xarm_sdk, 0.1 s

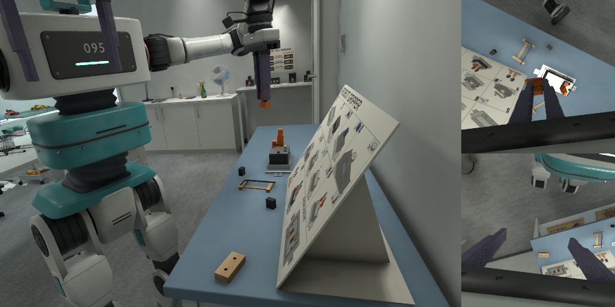R 300 -115 363, 0 0 -100, 0 100 0, 128. L 383 332 249, 0 0 -100, -85 53 0, 19. Base. Camera 811 -336 351, -62 72 -32, 78 62 -10
right.set_servo_cartesian([299.9, -114.6, 362.7, 179.9, 0.0, -180.0])
right.set_gripper_position(850)
left.set_servo_cartesian([382.7, 332.1, 249.1, 180.0, -0.3, -121.9])
left.set_gripper_position(125)
base.move(0.0, 0.0, 0.0)

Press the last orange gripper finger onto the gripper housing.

right.set_servo_cartesian([300.0, -114.8, 362.8, 180.0, 0.0, -180.0])
left.set_servo_cartesian([379.4, 368.1, 233.1, 180.0, -0.3, -105.4])
left.set_gripper_position(0)
base.move(-0.1, 0.0, 0.0)
